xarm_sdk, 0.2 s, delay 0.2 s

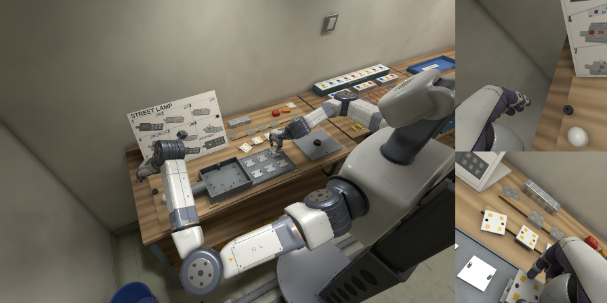R 478 -31 75, 1 3 -100, 98 -20 0, 18, tips 15 24 124, 15 69 125, 7 45 63, -10 43 56, -22 42 51. L 542 513 203, 0 0 -100, -83 -55 0, 96, tips 15 12 123, 21 -106 124, 4 -106 125, -13 -107 122, -28 -104 102. Base. Camera -17 581 854, 57 -39 -72, -59 -80 -4
right.set_servo_cartesian([478.2, -31.3, 75.0, -180.0, -1.8, 78.5])
right.set_gripper_position(158)
right.move_thumb(14.9, 24.2, 124.5)
right.move_index(14.6, 69.3, 125.4)
right.move_middle(6.6, 44.8, 62.9)
right.move_ring(-10.5, 42.8, 56.0)
right.move_little(-22.1, 41.9, 51.2)
left.set_servo_cartesian([542.0, 513.4, 203.2, -179.8, -0.1, -56.5])
left.set_gripper_position(850)
left.move_thumb(15.0, 12.0, 123.1)
left.move_index(21.1, -105.6, 124.2)
left.move_middle(4.0, -106.2, 125.3)
left.move_ring(-12.6, -106.9, 121.5)
left.move_little(-28.2, -104.4, 102.2)
base.move(0.0, 0.0, 0.0)

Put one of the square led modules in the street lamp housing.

right.set_servo_cartesian([479.0, -30.1, 59.7, -180.1, -2.3, 79.0])
right.set_gripper_position(26)
right.move_thumb(16.2, 44.1, 118.7)
right.move_index(17.4, 50.3, 119.5)
right.move_ring(-10.7, 42.9, 55.7)
right.move_little(-21.6, 41.5, 51.2)
left.set_servo_cartesian([542.0, 513.6, 203.2, -179.8, -0.1, -56.5])
base.move(0.0, 0.2, 0.0)
